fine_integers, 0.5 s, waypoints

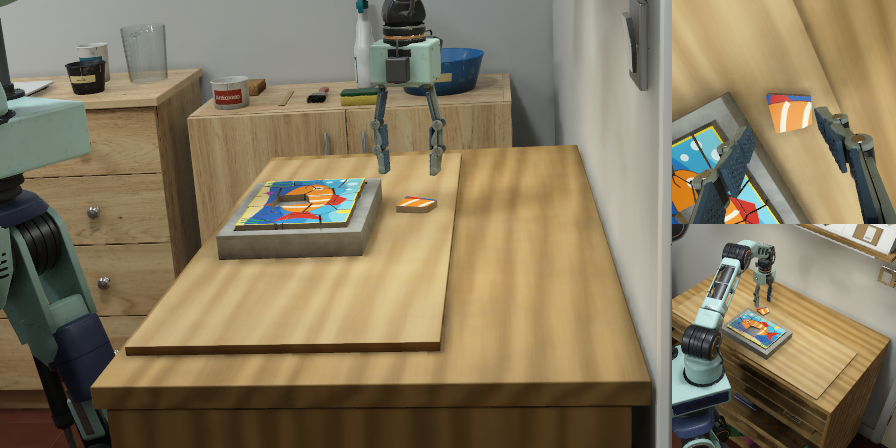R 451 486 89, -1 -1 -100, 95 32 -2, 68. Base. Camera 1410 -860 491, -61 74 -29, 78 62 -7
45073,48607,8861,-18283,-25497,251,6809,0,0,0

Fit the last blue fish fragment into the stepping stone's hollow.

45781,49279,8330,-18516,-25355,-11,6809,-7,20,0
